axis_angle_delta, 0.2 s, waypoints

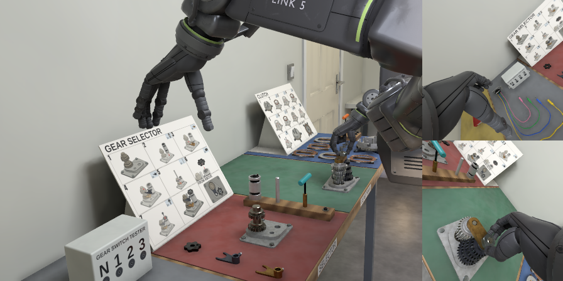R 335 -451 111, 0 0 -100, 94 34 0, 19, tips 9 25 104, 19 56 105, 5 56 105, -8 33 50, -18 33 45. L 347 448 397, 0 0 -100, -100 0 0, 81, tips 13 10 103, 18 -89 104, 3 -90 105, -11 -90 102, -24 -88 86. Base. Camera -10 921 514, 52 -82 -24, -85 -53 -6

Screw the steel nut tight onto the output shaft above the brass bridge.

right position: 0.0 0.1 0.1; rotation: -0.01 -0.02 -1.00 22.0; gripper: 0.3; thumb: 0.8 3.5 -1.8; index: -0.1 -1.9 -0.7; middle: 0.0 -1.6 -0.8; ring: 0.0 0.1 -0.2; little: 0.0 0.1 -0.1
left position: 0.0 0.1 0.0; rotation: -1.00 -0.07 -0.02 0.1
base: 0.0 0.0 0.0
